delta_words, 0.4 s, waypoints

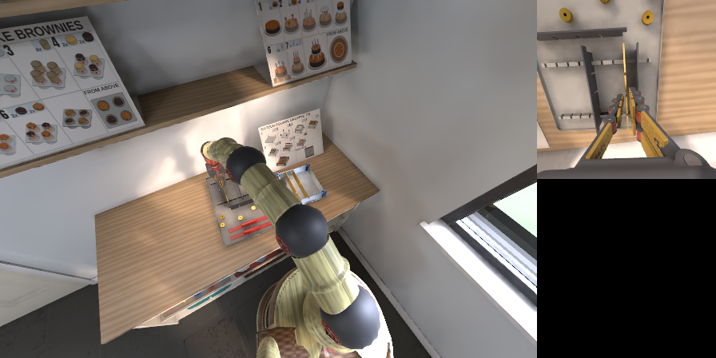R -260 949 614, 0 100 0, -93 0 -37, 11. Base. Camera 1865, 0 83 56, 100 0 0

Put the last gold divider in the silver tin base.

R right 1 down 35 away 1 B500500500
